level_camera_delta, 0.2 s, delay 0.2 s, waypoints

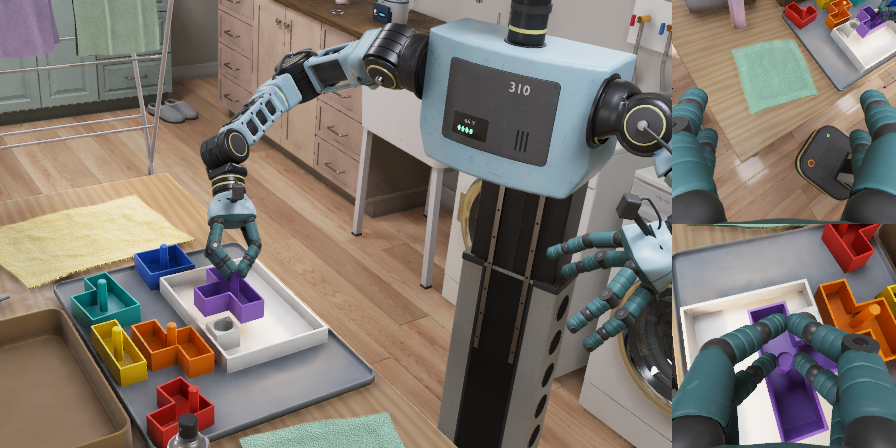R -125 729 1241, 18 70 -69, -95 -5 -29, 0, tips 19 -4 130, 19 9 130, -19 15 131, -19 -13 131. L 322 512 853, -73 67 13, 2 -16 99, 112, tips 19 66 131, 19 -66 131, -19 -66 131, -19 66 131. Base. Camera 1719, 3 45 89, 100 -6 0

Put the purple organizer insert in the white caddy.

R502502500499502499500t500503499i500496499m500496498r500504499 L501500499500500500500 B500500500
